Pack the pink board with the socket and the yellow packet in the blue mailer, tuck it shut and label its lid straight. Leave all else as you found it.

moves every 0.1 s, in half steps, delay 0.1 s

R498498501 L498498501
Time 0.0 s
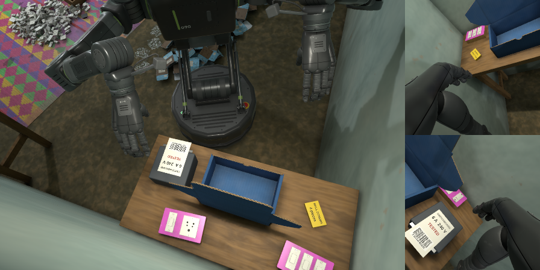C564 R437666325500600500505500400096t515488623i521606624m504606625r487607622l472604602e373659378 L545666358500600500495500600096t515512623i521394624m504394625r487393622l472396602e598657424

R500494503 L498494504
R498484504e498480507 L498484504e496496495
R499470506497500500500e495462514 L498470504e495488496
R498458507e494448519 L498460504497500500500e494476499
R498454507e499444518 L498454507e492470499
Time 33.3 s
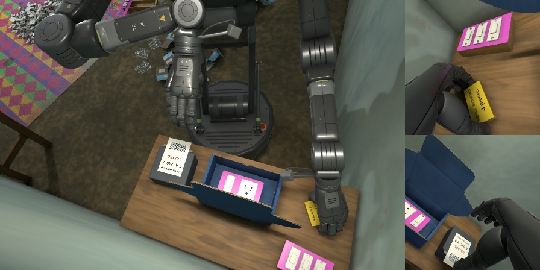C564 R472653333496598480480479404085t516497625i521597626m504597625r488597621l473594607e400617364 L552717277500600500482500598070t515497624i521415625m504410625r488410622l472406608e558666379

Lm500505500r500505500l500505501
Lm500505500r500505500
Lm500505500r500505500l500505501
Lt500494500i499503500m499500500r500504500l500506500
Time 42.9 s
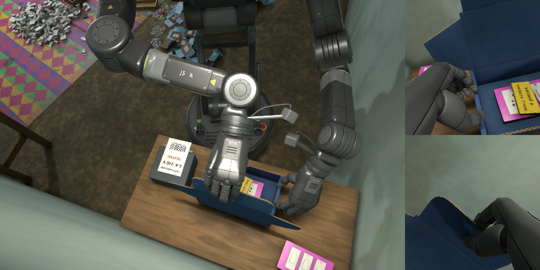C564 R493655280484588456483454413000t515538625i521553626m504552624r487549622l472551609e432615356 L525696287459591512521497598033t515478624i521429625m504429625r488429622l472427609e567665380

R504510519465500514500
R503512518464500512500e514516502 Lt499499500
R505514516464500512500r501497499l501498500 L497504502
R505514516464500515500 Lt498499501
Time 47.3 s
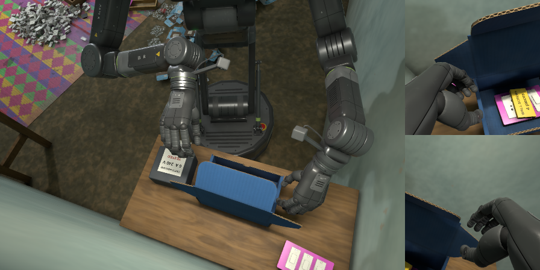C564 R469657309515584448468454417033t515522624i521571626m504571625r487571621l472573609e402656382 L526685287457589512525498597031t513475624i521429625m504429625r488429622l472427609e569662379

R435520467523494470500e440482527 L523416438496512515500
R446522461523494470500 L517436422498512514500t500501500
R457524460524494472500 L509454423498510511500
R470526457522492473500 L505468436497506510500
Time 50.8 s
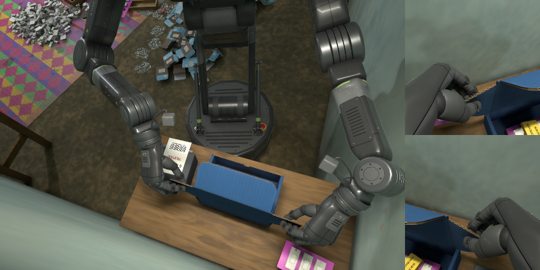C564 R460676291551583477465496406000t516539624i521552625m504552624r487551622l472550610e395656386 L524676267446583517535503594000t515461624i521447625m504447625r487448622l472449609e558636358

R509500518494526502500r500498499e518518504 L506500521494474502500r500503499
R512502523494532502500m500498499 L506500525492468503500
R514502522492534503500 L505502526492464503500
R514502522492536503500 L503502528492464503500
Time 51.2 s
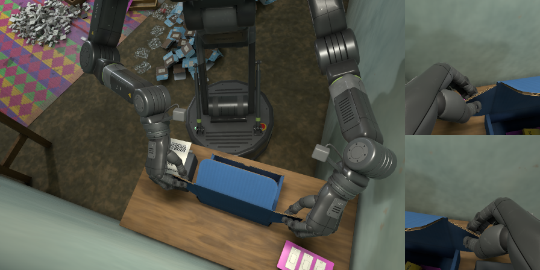C564 R461676294545582465448492415000t516538624i522551625m504552625r487551622l472548610e398659387 L525676270444582503517508598000t515461624i521447625m505447625r487448622l472449609e563651367

R514504522492536503500 L502502526492464503500
R516504521494538502500 L502502526494464505500i500505498r501505498
R517504520493536500500 L499504526495464504500
R518506521494536499500 L498504527496464505500
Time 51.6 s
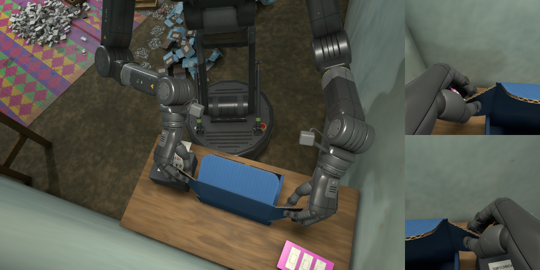C564 R463677297533581451429487431000t515538624i522551625m504552625r487552622l472548610e407665388 L526677274443581484491513599000t515461624i521447625m505447625r487448623l472449609e566663378

R520506520495536494500i499494498r501495498 L493506528500466507500
R524508519497536490500e558514497 L492506529506466511500
R526510518496536488500 L489508528507464512500e468530531
R525510516499534488500 L489508528507464512500e474524529
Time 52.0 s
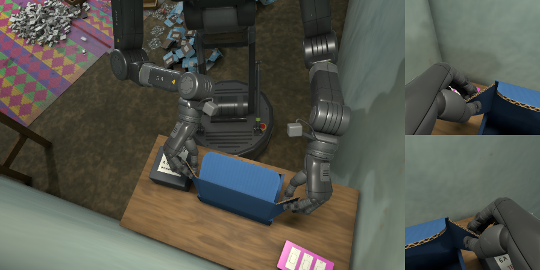C564 R467678300523577441414488451000t516539624i522552626m504552625r487551622l472548610e418669388 L526678279444578471467512594000t515461624i521446625m505447625r487449622l472449609e562671387

R525510514498534487500i499492497 L488508527508466511500m500503498e482518523
R526508511498532484500 L485508524510468513500e486512515
R525508506498532481500 L481506522511470514500e488508507
R525506504500530480500 L479506518513470518500e486504501
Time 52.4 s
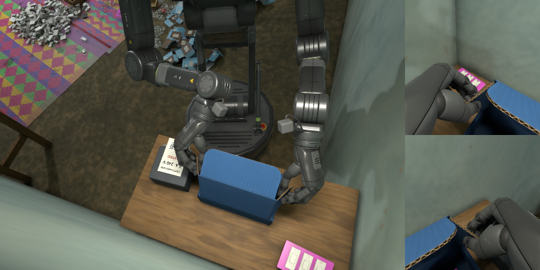C564 R471679303516574435404496473000t516539624i522553626m504552625r488549621l472548610e429671388 L524679283446574461445503583000t516461624i521446625m504447624r487451622l472449609e558676392

R527508500499528478500e548492491 L478506517513472518500e487502500
R526510501494526482500t500511496r501500500e532488486 L478508517509474518500e491502504
R523516508487518490500e512492493 L484516522499482516500t499489497r501500500e508510521
R520526517484510499500e502504506 L492526526488490511500e526516538
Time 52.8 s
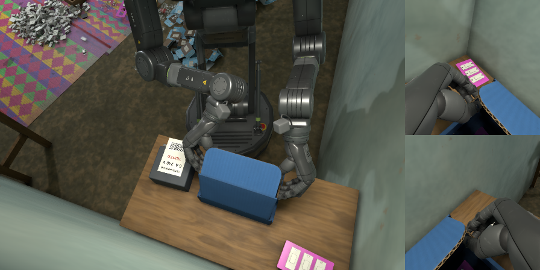C564 R475680303510568428401508494000t517539624i522555626m504552625r488548621l472548610e438669386 L522680286445569452429491570000t516460624i521444626m504447625r488452621l472449609e557677394

R516532521482502506500 L498532527483498508500e527520550
R514532519483500508500 L495532524482500506500e516520551
R511532514486498508500t498510497r499501500 L496532518484500505500e505518546
R510528510489498508500 L495528514487502502500e500516540
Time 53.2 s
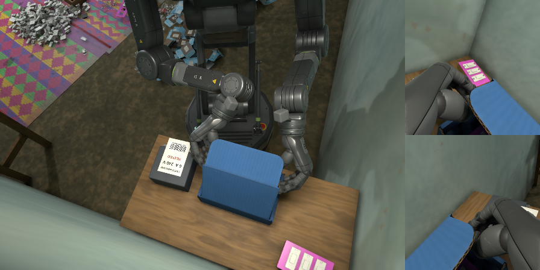C564 R477684307505560420400504496000t517539624i522555627m504552625r489548621l472548610e438671389 L523684290444560443427496568000t516460624i521444626m504447625r488452621l472449609e561680402

R506520505494498505500 L493520508493502500500e498510524
L491512502
hold
hold
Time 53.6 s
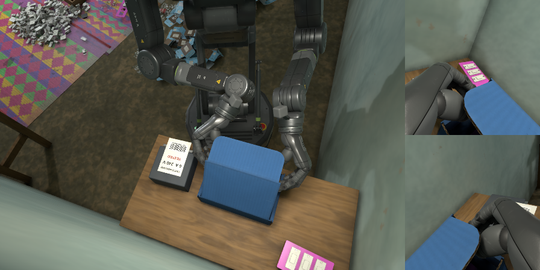C564 R478686308503556417400500496000t516539624i522555627m504552624r488549621l472548610e438673391 L523686292444556439427500568000t516460624i521443626m504447625r489452621l472449609e561682408

hold
L492504499t499495498i500505498m500502499
L493504500t501500500i500501500m500501500
L494504502t500501500i500499500m500499500r500499500l500499500
Ri498489496m500499500 L497500502t500501500i500499500m500498500r500498500l500498500
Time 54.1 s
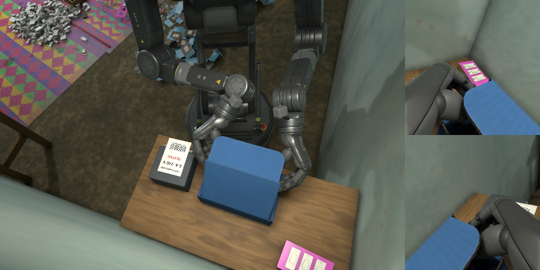C564 R478686308503556417400501496000t516539624i522555627m504552624r488549621l472548610e438673391 L523686292444556440427500568002t517461625i522442626m504447625r489452621l472449609e561682408

L508490511503506498500t499502500i500499500m500497500r500497500l500497500
L521476522504510495500t500503500i500498500m500497500r500496500l500496500
L531462532504514489500t499509500i499494499m500492500r500489500l500490500
Ri499488495 L534454532505518484500t499514500i499487498m500486500r500485500l500486500
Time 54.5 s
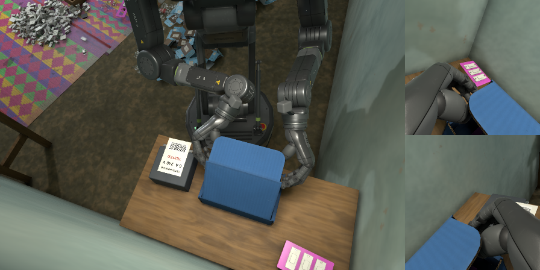C564 R478686308504556417400501496000t516539624i521555626m504552625r488549621l472548610e438673391 L525683295442559443430500571008t516463625i522438627m504443625r488448621l472445609e565682409

L530452523507524480500t499517500i499485499m500485500r500482500l500484501
L524454515508526477500t500518500i500485500m500484501r499482501l500484501
L520456510509528476500i500492500m500488500l500487500
L519454508509528476500r499490500l500489499
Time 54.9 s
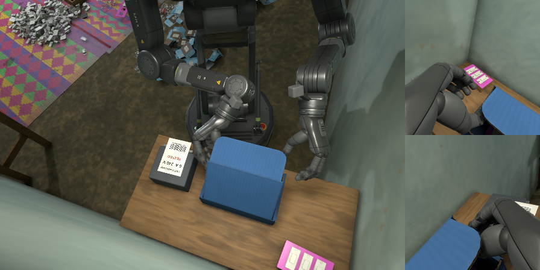C564 R478687308504556417400501496000t516539624i521554626m504552625r488549621l472548610e438673391 L532674300444571457445506583049t515485625i521420625m504422625r488424622l472423610e582673404

L517454510509530476500l500494499e562442463
L513456510509530476500
L503462508508528477500
L486468508508528477500
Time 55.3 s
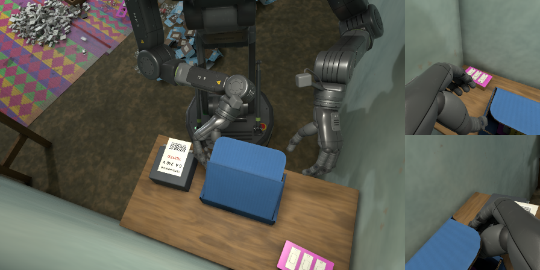C564 R478687308504556417400501496000t516539624i521554626m504552625r488549621l472548610e438673391 L535666303450582473464508593053t515488625i521419625m504419625r487418621l472417609e592663397

L464476505509528476500
L447484502509528476500
L437488500509530476500
L434490499508530474500
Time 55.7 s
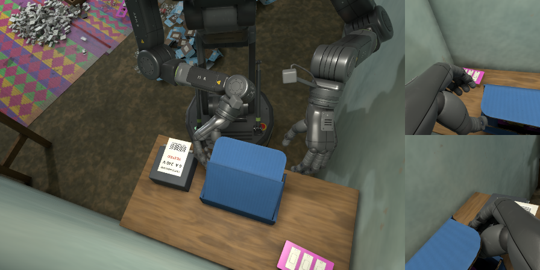C564 R478687308504556417400501496000t516539624i521554626m504552625r488549621l472548610e438673391 L528663304459590486481507598054t515488625i521419625m504419625r487418621l472417609e591658389

L433490501506528475500
L433492501508528477500
L431492502509528476500
L432492503509528476500
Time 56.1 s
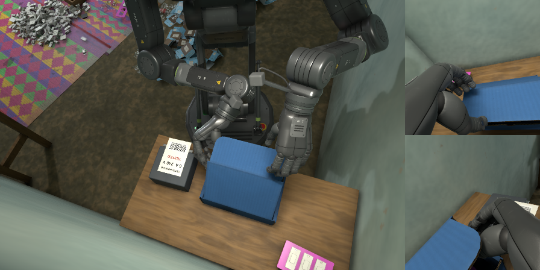C564 R478687308504556417400501496000t516539624i521554626m504552625r488549621l472548610e438673391 L514662304475597500505502600054t515488625i521419625m504419625r487418621l472417609e580652375

L432492503508528477500
L435494504508526477500
L442504506507524480500
L450516507507520482500
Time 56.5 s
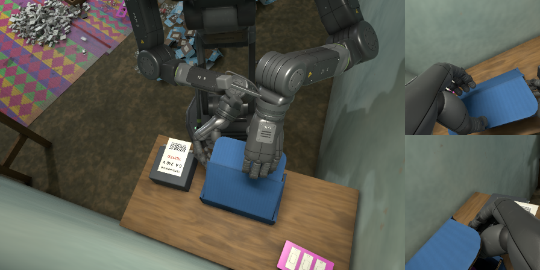C564 R478687308504556417400501496000t516538624i521554626m504552625r488549621l472548610e438673391 L502662304492599509523493597054t515488625i521419625m504419625r487418621l472417609e569646366

L462526509505516486500
L468530511502514489500
L474530512501512492500
L477526510501510492500
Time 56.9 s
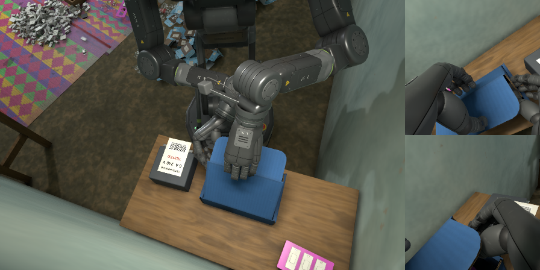C564 R478687308504556417400501496000t516539624i521554626m504552625r488549621l472548610e438673391 L496667306501599511532489594054t515488625i521419625m504419625r487418621l472417609e564646364

L485516506
L492504503500502497500
hold
Lt501499499
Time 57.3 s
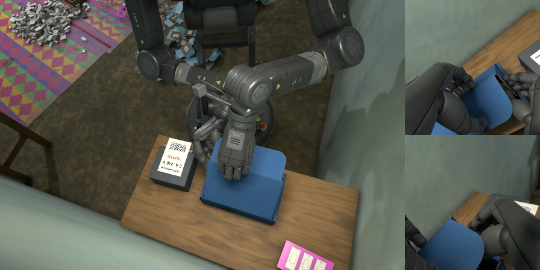C564 R478687308504556417400501496000t516538624i521554626m504552625r488549621l472548610e438673391 L494670307505599512534487593054t515488625i521419625m504419625r487418621l472417609e562646364

Rt498510497
Rt499505499i500494498m500499500 Lt501498500
R498500501t501500500i500500501m500499500
R500500503t500499500i500501500m500501500r500501500l500501500
R498498504t500499500i500502500m500502500r500502500l500502500
R498490514501496502500t499498500i500502499m500503500r500503500l500503500
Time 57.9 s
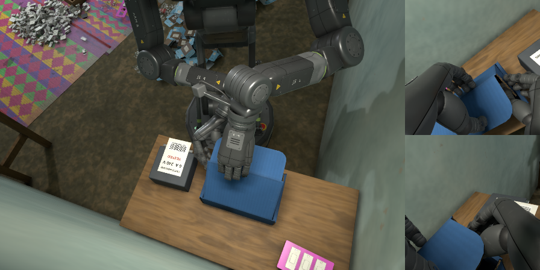C564 R478687308504556418400501495002t516537625i521555627m504552625r488549621l472549610e438673391 L494670307505599512534487593054t515488624i521419625m504419625r487418621l472417609e562647364

R497478530502492503500t500498499i500506500m500504500r500504500l500504500
R493470540504486505500t499492499i500508498m500510500r500511500l499510500
R487472540506478508500t499486498i500513498m500513500r500516500l499519500 Li501501501
R480480527506472511500t499481498i500518499m500514500r500519501l500520500 Lt499499500
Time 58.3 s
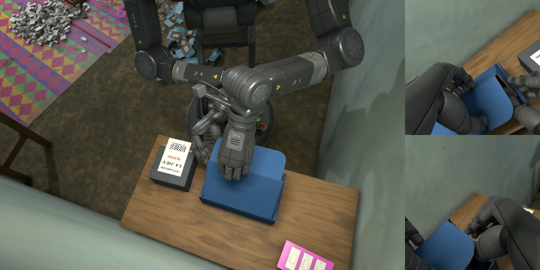C564 R478684313507558419400499490011t516531625i520557627m504558625r488555621l472554610e434674393 L494670307505599512534487593053t516487624i521419625m504419625r487418621l472417609e562647364

R475494506507468512500t500487500i500517500m500514500l500515500
R471504492510464513500t500495501r500510500l501511499e424488499 Li500501500
R469506486511462514500r500505500e420482497
R471506484508464514500e423478498
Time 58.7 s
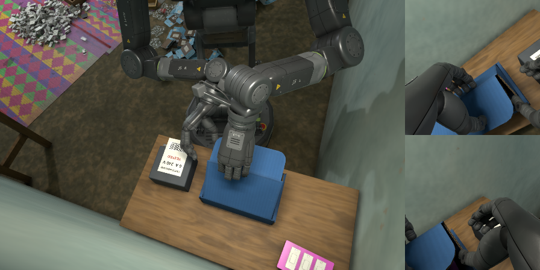C564 R474682315519563425405492469045t515515624i520576626m504575625r488574622l472576610e421674394 L494670307505599512534487593053t515487624i522419626m504419625r487418621l472417609e562647364

R472506483508464514500t500501500l500501500
R477506480510464513500 Li499500499
R478504474510464513500
R480504473510464513500
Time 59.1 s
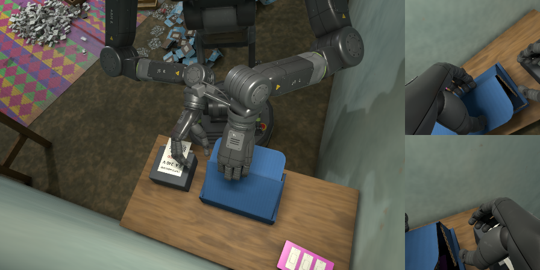C564 R469684312531570436417486445045t515516624i520577625m504577625r488577622l473579609e407669393 L494670307505599512534487593053t515487624i521419626m504419625r487418621l472417609e562647364

R480504473508464514500 Lt500501500
R484504472508464514500e449458486
R486506471510464513500
R490506470510464513500
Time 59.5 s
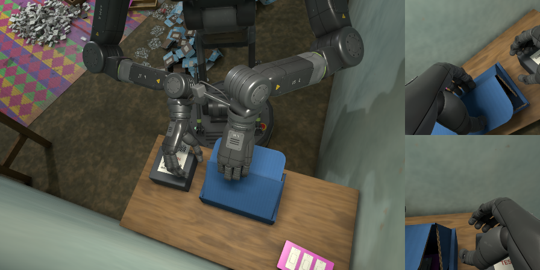C564 R465686306538577449435483426045t515516624i520577625m504577625r488577622l473579609e397662391 L494670307505599512534487593053t515487624i521419625m504419625r487418621l472417609e562647364

R493508470510464513500
R496508471508462514500
R497508470509462516500
R500508470511464514500 Lt501500500
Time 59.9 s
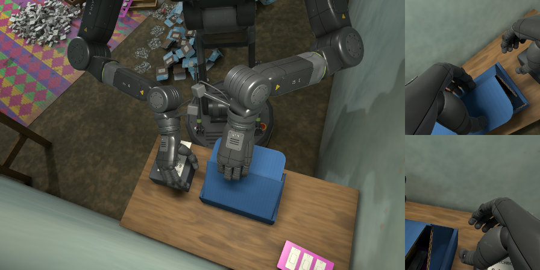C564 R464689300542584465458483411045t515516624i520577625m504577625r488577622l473579609e391654388 L494670307505599512534487593053t515487624i521419625m504419625r487418621l472417609e562647364

R504510472510464513500
R508512474510464513500
R512512476508464514500
R516514478508464514500e517458460
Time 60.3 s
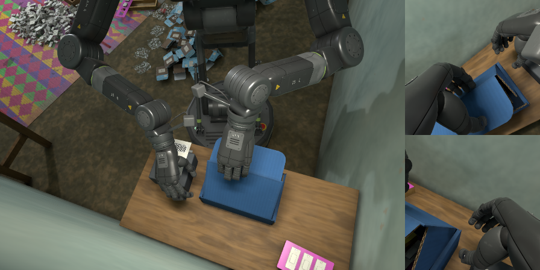C564 R465692294539590484487488402045t515516624i520577625m504577625r488577622l473579609e391645380 L494670307505599512534487593053t515487624i521419625m504419625r487418621l472417609e562647364

R517516480508464514500
R517522482510468513500
R515534486507474510500 Lt501501500
R512540496503482508500 L502500503497500502500
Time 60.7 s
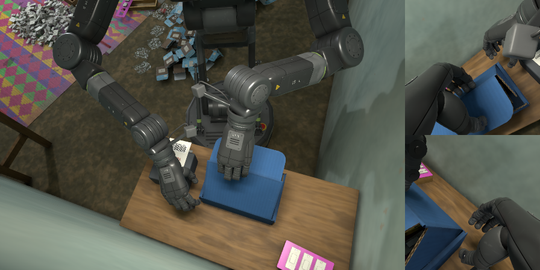C564 R467695291534594496509493401045t515516624i520577625m504577625r488577622l473579609e395639374 L494670307505599512534487593053t515487624i521419625m504419625r487418621l472417609e562647364

R510538513 L505502506489498506500
R506526518 L509506508480498507500
R505510514500500500500 L510508510474496509500
L509510508472496509500t499500500e537524530
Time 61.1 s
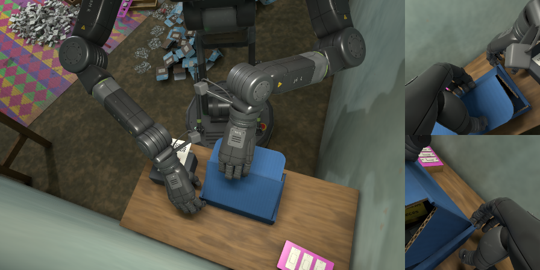C564 R469703291531595501517495402045t515516624i520577625m504577625r488577622l473579609e398641373 L494671307502600506534494594054t516488624i521419625m504419625r487418621l472417609e565649366

L507510510471498512500
Ri501500500 L506512508471500512500i501500500
L504512509473500510500i501500501
L503512508472500509500t498499501
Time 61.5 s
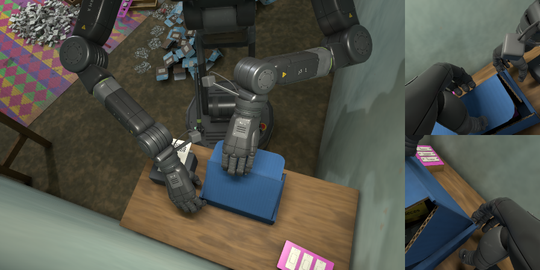C564 R469703292531595501517495402045t515516624i521577625m504577625r488577622l473579609e398641373 L495673308494598483532518593054t516488624i521419625m504419625r487418621l472417609e573656375

L503512508470500510500
L502514506470500510500t498499500
L504516505470500510500
L502520503470500510500i499501499
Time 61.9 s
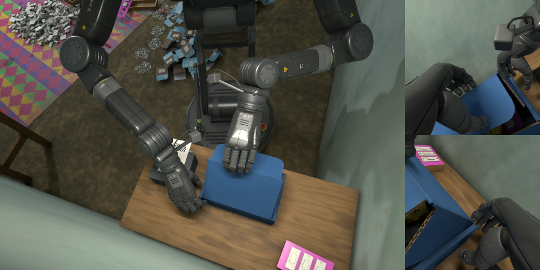C564 R469703292531595501517495402045t515516624i521577625m504577625r488577622l473579609e398641373 L495675308488593467530536588054t515487625i521418626m504419625r487418621l472417609e576660381

Ri499499500 L501524502470500510500m500501500
L500534497478500507500
L497548490491500502500i500501500
Ri500499500 L498554487496500501500m499501501e491516514
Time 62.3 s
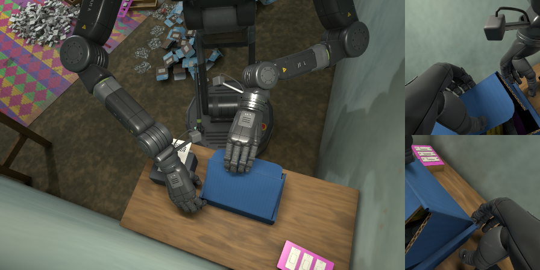C564 R469703292531595501517495402045t515516624i521577625m504577625r488577622l473579609e398641373 L495678307483585450528553580053t515487625i521419625m504419625r487418621l472417609e578667390

L499548496491500504500e494522525
L502540506485500506500e497528542
L504528512480500507500m500501500e493532550
L503518510484500505500e494522539
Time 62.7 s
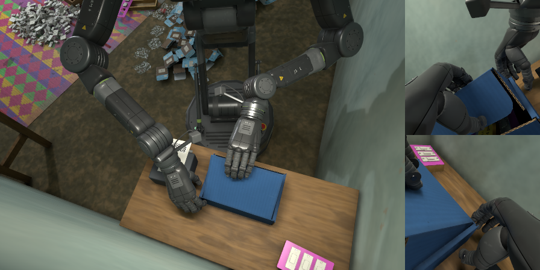C564 R469703292531595501517495402045t515516624i520577625m504577625r488577622l473579609e398641373 L495688306480580443526560576053t514487624i521419625m503419626r487418621l472417609e577672397

Ri501500500 L503514508496500501500m501501499
L501508502508500497500
L500506500514500495500t501500499
L500502497518498494500i501502500
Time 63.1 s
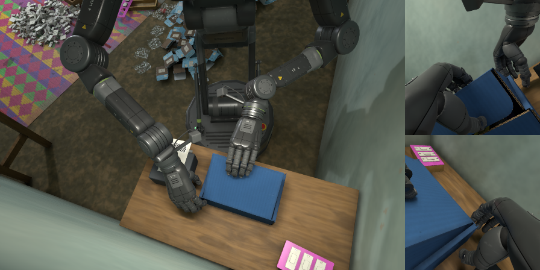C564 R469703292531595501517495402045t515516624i521577626m504577625r488577622l473579609e398641373 L495690307480579442526561575055t514488624i521418625m504418625r487418621l472417609e577672397

L499502496520498493500m500502500
L501502502518500494500t501497500i500501500m500501500r500502500l500501500
L504504515514500495500t501491500i499503500r500505500l500505500
R499494498 L509506526512500496500t501490500i499504500m500502500
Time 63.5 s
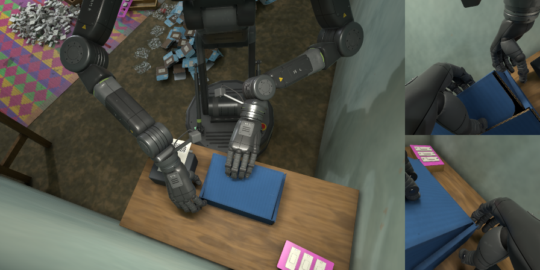C564 R469703292531595501517495402045t515516624i521577626m504577625r488577622l473579609e398641373 L495690308483586452528551581057t515489624i521418625m504418625r487419621l472418609e577669393

R496482491 L511510534512500496500t500493500i500506500m500504500r500501500
R495466486 L511516532515500494500t500495500i500506500m500505500r500501500l500502500
R497452490 L508526524520500493500t499496500m500504500
R498450497 L506532515521500492500t500499500i500503500m500502500
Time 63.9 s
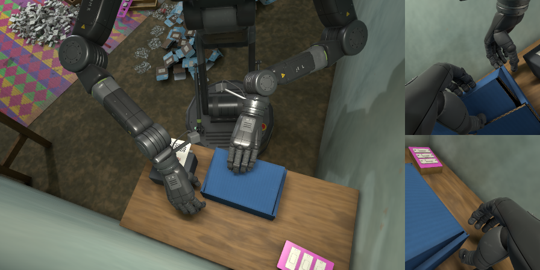C564 R468701290531595501517495402045t515516624i521577626m504577625r488577622l473579609e398639372 L497692313485590458529545585048t515483624i521420625m504419625r487421622l472422609e579669394

R497458500 L503538510520500493500
R498472501 L502530506515500494500t500502501i500501500
Re496488495 L501518504t500503501i500499500m500501500r500498500l500499500
R501494502 Lt500503500l500494500e502496493
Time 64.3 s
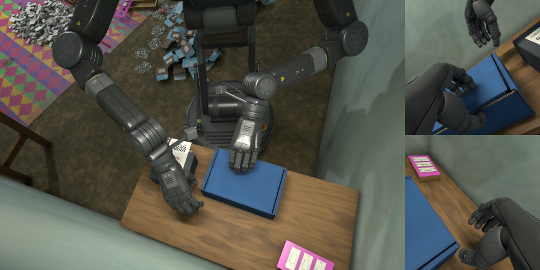C564 R468692289531595501517495402045t515516624i521577626m504577625r488577622l473579609e396635371 L498699315490595470531531590047t515482624i521422625m504419626r487421622l472423609e579668392

Lt500504500i500497500r500498500
Li500498500
hold
hold
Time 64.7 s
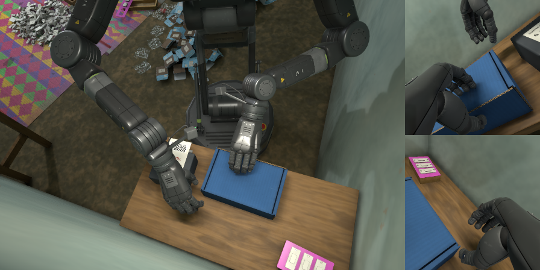C564 R468692289531595501517495402045t515516624i521577626m504577625r488577622l473579609e396635371 L498700315490595471531531590053t515487625i521419625m504418626r487419622l472417609e579668391

Lm500502499
R501500502
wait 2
Lm500501500
hold
R499498506t500502500i500499500 L500494500t500497500i500503500m500503501r500503500l500502500
R497498520494504502500t500501500 L502472499501500502500t500492500i500508500m500508501r500508500l500508500
R494498539488510507500 L508448494503504500500t500488500i500512500m500512500r500512500l500512500
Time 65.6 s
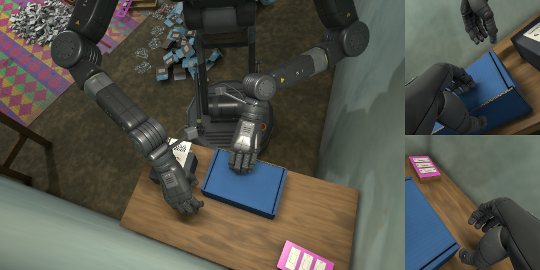C564 R468692290531595500517495402044t515517624i521577626m504577625r488577622l473579609e395635372 L498699315490595471531531590049t515485625i521421625m504421625r487421622l472418609e579667391

R491496562480516510500 L526432475509514498500t500488500i500512500m500513500r500512500l500512500
R488496577474520512500 L549434456518526497500t500489500i500512500m500512500r500512500l501512500
R487496582471522514500 L571446434520532497500t500496500i500506500m500505500r500505500l501506500
R488496584469524516500 L582462423520532497500t500496500i500505500m500504500r500504500l500504500
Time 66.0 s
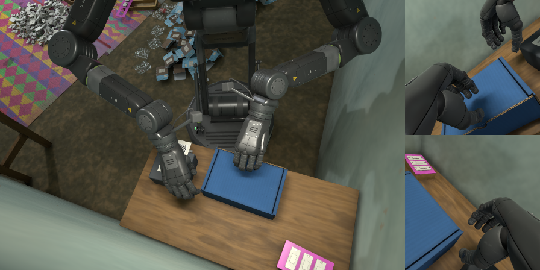C564 R466692299525596486508484402044t515517624i521576626m504577625r488577622l473579609e389640378 L502689311489597478539525588023t515473625i521434626m504435626r487434622l472432609e585659385

R490496583469524516500e486546545 L589478418519528498500t500498499
R490498583471524514500e496544541 L589484418519526498500t501493498i500504499m500503499
R488498584471524514500e502544539 L587488419519526498500t500498500i500501500m500501500
R485500584471524514500e509546536 L579488425516526498500t500496499i500503499m500501499
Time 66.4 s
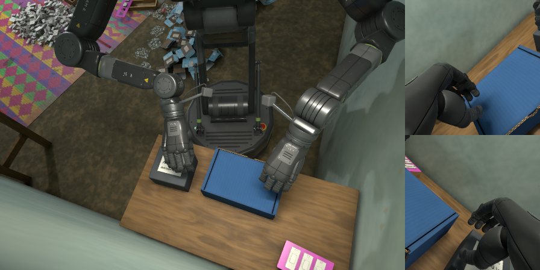C564 R463691315511592463495463407044t515517624i521576626m504577625r488577622l473579609e386650388 L520684295488599494557512581014t515468624i521439625m504439625r487438622l472436609e591643377

R488500584469524516500e515548534 L563488440512522499500t500501501i500499500m500499500
R488502584471524514500e521548532 L544490459509518498500
R489502581472522516500 L524492479
R488502577474522515500 L509496496502504499500
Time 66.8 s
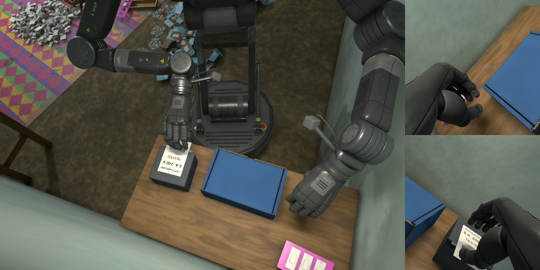C564 R460691331495582444484444419044t515517624i521576626m504577625r488577622l473579609e388659395 L533682283488599505569504572012t515467624i521440625m504439625r487438622l472436609e585637369

R491500564478518514500e526542535
R495500546484514509500e520536537
R496502525492508506500e512524526 L498498501
R498502511
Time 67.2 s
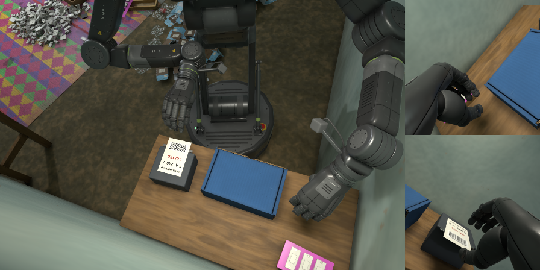C564 R457690344481571433480430432044t515517624i521576626m504577625r488577622l473579609e393668403 L535681282489599506570503571013t515467625i521439625m504439625r487438622l472436609e584636368

hold
hold
hold
R498506497491500502500t500505500i500495500m500495500r500495500l500494500
